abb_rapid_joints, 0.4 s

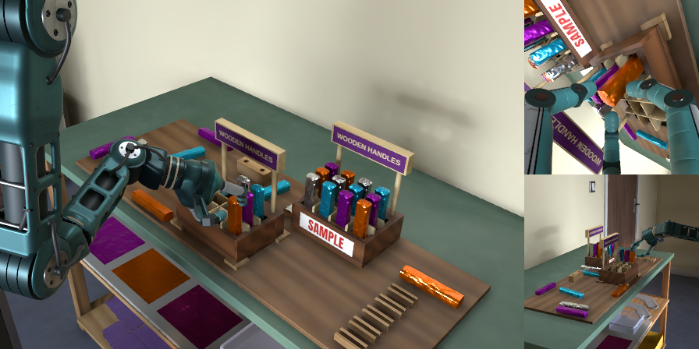R joints -56 -21 121 -64 -69 -71, 368 182 159, 60 33 -73, -74 58 -35, 41, tips 0 -29 152, 25 14 152, -25 14 153. Torso joints 787. Base. Camera 182 -732 834, 23 81 -55, 97 -26 2
MoveAbsJ [-56.4,-20.7,121.1,-64.4,-69.2,-70.7], vmax, fine, tool0;
g_MoveTo 40.7;
Set_thumb [0.0,-28.9,152.1];
Set_index [24.5,14.2,152.2];
Set_middle [-24.8,14.3,152.7];
Set_torso [787.3];
Set_base [0.0,0.0,0.0];

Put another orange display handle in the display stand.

MoveAbsJ [-57.2,-21.3,126.3,-63.3,-72.0,-74.7], vmax, fine, tool0;
g_MoveTo 40.3;
Set_thumb [0.0,-29.7,151.4];
Set_index [23.9,14.2,152.3];
Set_middle [-24.7,14.2,152.8];
Set_base [-0.1,0.0,0.0];
